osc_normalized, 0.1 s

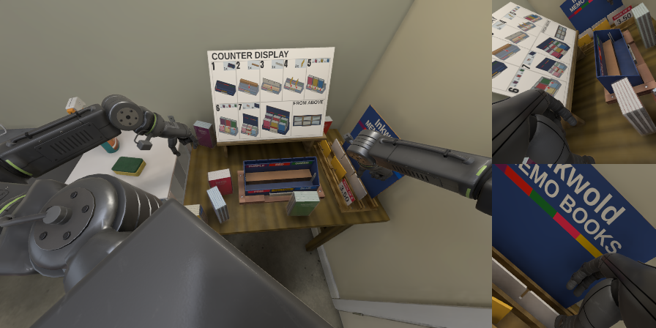R 617 -97 106, 6 -3 -100, 67 -74 7, 33, tips 13 17 104, 20 62 105, 5 62 105, -8 34 56, -18 33 50. L 302 422 178, 0 0 -100, -94 35 0, 28, tips 12 -11 105, 13 -67 105, 5 -36 62, -9 -34 55, -18 -32 50. Base. Head 36 53. Camera 113 47 597, 49 35 -80, 59 -81 0

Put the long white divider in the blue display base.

[0.020, 0.003, -0.051, 0.000, 0.000, 0.000, 0.18, 0.000, 0.000, 0.000, 0.000, 0.000, 0.000, 0.000, 0.000, 0.000, 0.000, 0.000, 0.000, 0.000, 0.000, 0.000, 0.000, 0.000, 0.000, 0.000, 0.000, 0.000, 0.32, 0.000, 0.000, 0.000, 0.000, 0.000, 0.000, 0.000, 0.000, 0.000, 0.000, 0.000, 0.000, 0.000, 0.000, 0.000, 0.000, 0.000, 0.000, 0.000, 0.000]
